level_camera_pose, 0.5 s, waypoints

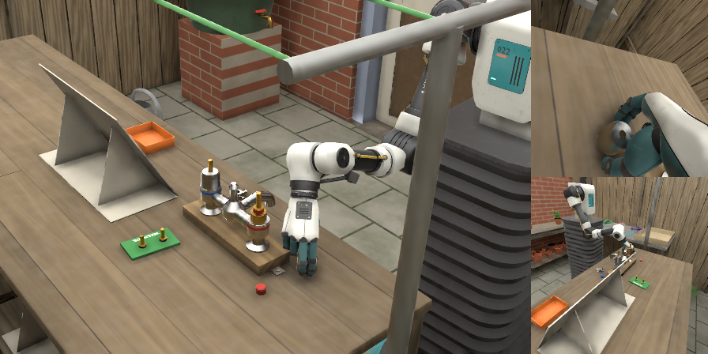R 111 926 1206, 0 100 0, -9 0 -100, 58, tips 14 10 124, 24 83 125, 6 83 125, -10 41 60, -22 40 55. Base. Camera 949, 1 51 86, 100 -2 0
R528731551500600500491500400058t500500500i500500500m500500500r500500500l500500500 B500500500

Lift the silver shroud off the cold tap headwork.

R525714556500600500491500400058r500499503l500499504 B500501500
